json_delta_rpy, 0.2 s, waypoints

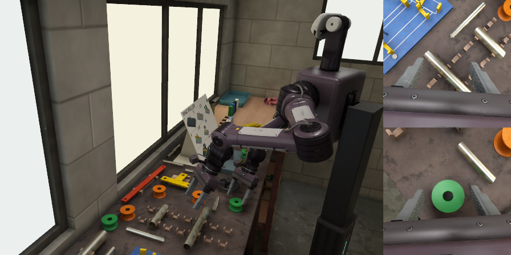R 228 275 64, 6 44 -90, 99 -13 0, 76. L 227 555 184, 20 43 -88, 91 -42 0, 76. Base. Camera -395 1213 822, 65 -66 -37, -70 -71 4

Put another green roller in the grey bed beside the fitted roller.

{"right": {"position": {"x": -0.6, "y": -0.3, "z": -39.4}, "rotation": {"roll": 0.0, "pitch": 0.0, "yaw": -0.3}}, "left": {"position": {"x": 0.0, "y": 0.5, "z": 0.0}, "rotation": {"roll": 0.3, "pitch": 0.1, "yaw": -0.4}}, "base": {"forward": -0.1, "left": 0.6, "turn_left": 0.0}}
